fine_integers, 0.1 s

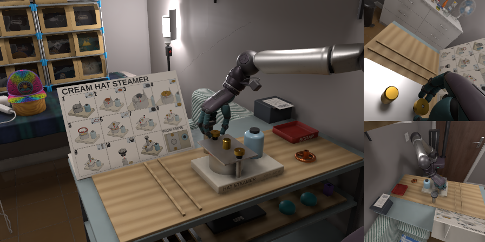R 607 112 128, -1 -1 -100, 27 96 -1, 31, tips 15 24 124, 24 70 125, 6 70 125, -10 40 65, -22 40 58. Base. Camera -161 690 586, 79 -47 -40, -52 -85 -2
60736,11232,12842,-4281,-31052,183,3096,1483,2397,12424,2408,6985,12548,608,7003,12506,-965,4008,6504,-2168,3964,5751,0,0,0

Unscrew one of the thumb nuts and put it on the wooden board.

60651,11185,12818,-12868,-28617,65,3063,1501,2451,12425,2407,6989,12546,607,6934,12503,-967,4004,6530,-2172,3964,5923,-15,1,-1
